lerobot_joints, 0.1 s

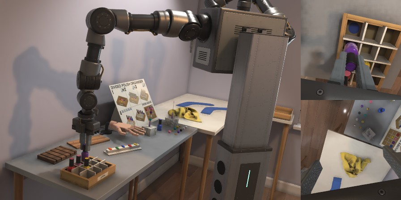R joints 136 2 -137 100 -39 38 -158, 516 -82 507, 0 0 -100, 26 97 0, 110. L joints 36 93 -128 91 3 2 -142, 53 671 109, 2 -2 -100, -77 -64 0, 17. Torso joints 898. Base. Camera -1186 908 628, 90 -37 -23, -35 -93 10
{"right_j1.pos": 135.7, "right_j2.pos": 1.7, "right_j3.pos": -136.5, "right_j4.pos": 100.1, "right_j5.pos": -38.8, "right_j6.pos": 38.3, "right_j7.pos": -158.2, "right_grip.pos": 100, "left_j1.pos": 36.2, "left_j2.pos": 92.6, "left_j3.pos": -128.5, "left_j4.pos": 91.1, "left_j5.pos": 3.1, "left_j6.pos": 2.4, "left_j7.pos": -141.7, "left_grip.pos": 16, "t1.pos": 898.3, "forward.pos": 0.0, "left.pos": 0.0, "turn_left.pos": 0.0}

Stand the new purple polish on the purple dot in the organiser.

{"right_j1.pos": 135.7, "right_j2.pos": 1.7, "right_j3.pos": -136.6, "right_j4.pos": 100.1, "right_j5.pos": -38.8, "right_j6.pos": 38.3, "right_j7.pos": -158.3, "right_grip.pos": 100, "left_j1.pos": 34.2, "left_j2.pos": 88.6, "left_j3.pos": -130.3, "left_j4.pos": 87.9, "left_j5.pos": 7.0, "left_j6.pos": 2.2, "left_j7.pos": -139.2, "left_grip.pos": 0, "t1.pos": 898.2, "forward.pos": 0.0, "left.pos": 0.0, "turn_left.pos": 0.0}
